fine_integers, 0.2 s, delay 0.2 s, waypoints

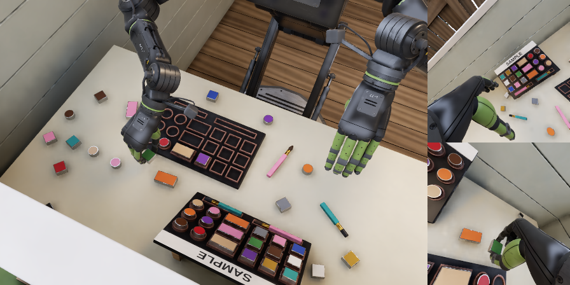R 622 -162 56, 2 1 -100, 98 -21 2, 14, tips 15 25 124, 16 65 126, 7 43 68, -9 40 60, -21 39 54. L 529 262 293, 0 0 -100, -100 0 0, 96, tips 15 12 123, 21 -106 124, 4 -106 125, -13 -107 122, -28 -104 102. Base. Camera 1008 226 965, -47 -24 -85, -45 89 0
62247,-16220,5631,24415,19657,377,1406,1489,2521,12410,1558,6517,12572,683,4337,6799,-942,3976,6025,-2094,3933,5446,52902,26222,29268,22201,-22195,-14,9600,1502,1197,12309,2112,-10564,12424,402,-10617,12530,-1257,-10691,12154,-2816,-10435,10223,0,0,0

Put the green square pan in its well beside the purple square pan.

56173,-9679,7785,23807,20362,1166,46,1574,3675,12136,1658,5215,12172,685,4338,6410,-943,3978,5765,-2097,4046,5227,52878,26244,29273,22214,-22200,0,9600,1502,1195,12310,2112,-10563,12424,402,-10617,12531,-1257,-10692,12153,-2816,-10435,10223,20,2,-1
